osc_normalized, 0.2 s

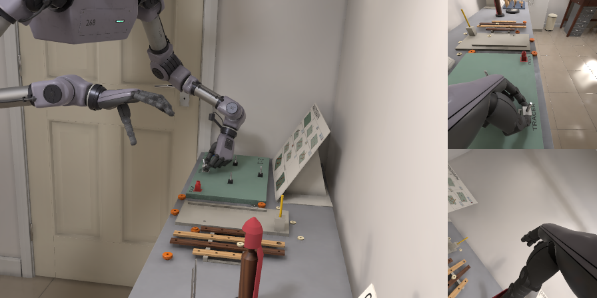R 351 -149 346, 70 8 -71, 60 48 64, 96, tips 15 -12 123, 26 105 124, 5 106 125, -16 106 122, -40 102 103. L 198 414 39, -56 -10 -82, -61 73 33, 4, tips 16 -33 124, 22 -60 125, 5 -45 63, -12 -43 56, -28 -40 51. Base. Camera 1062 -1124 690, -44 84 -31, 88 48 6

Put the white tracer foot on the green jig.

[0.000, 0.000, 0.000, 0.000, 0.000, 0.000, -1.00, 0.000, 0.000, 0.000, 0.000, 0.000, 0.000, 0.000, 0.000, 0.000, 0.000, 0.000, 0.000, 0.000, 0.000, 0.000, -0.003, -0.006, -0.010, -0.040, 0.016, 0.001, 1.00, 0.000, 0.000, 0.000, 0.000, 0.000, 0.000, 0.000, 0.000, 0.000, 0.000, 0.000, 0.000, 0.000, 0.000, 0.000, 0.000, 0.000, 0.000]
